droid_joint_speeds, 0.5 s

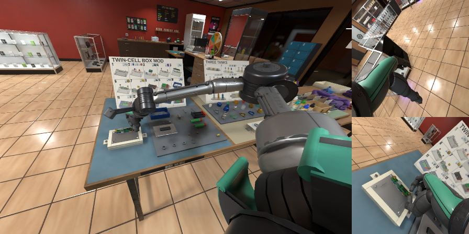R joints 121 58 -120 118 56 -59 75, 534 -194 36, 5 1 -100, 100 -4 5, 4, tips 18 33 105, 20 60 108, 6 44 73, -10 40 65, -22 40 59. L joints 109 68 -61 106 69 -112 58, 477 360 298, 0 0 -100, -85 -53 0, 96, tips 15 12 123, 21 -106 124, 4 -106 125, -13 -107 122, -28 -104 102. Torso joints 233. Base. Head -40 30. Camera 130 -58 400, 59 -56 -58, -64 -76 9

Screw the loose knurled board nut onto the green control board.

[0.00, 0.00, 0.00, 0.00, 0.00, 0.00, 0.00, 1.00, -0.002, 0.015, -0.002, 0.003, -0.018, -0.003, 0.000, 0.000, 0.000, 0.000, 0.000, 0.000, 0.000, 0.000, 0.000, 0.00, 0.00, 0.00, 0.00, 0.00, 0.00, 0.00, 0.00, 0.000, 0.000, 0.000, 0.000, 0.000, 0.000, 0.000, 0.000, 0.000, 0.000, 0.000, 0.000, 0.000, 0.000, 0.000, 0.000, 0.000, 0.000, 0.000, 0.00, 0.00]
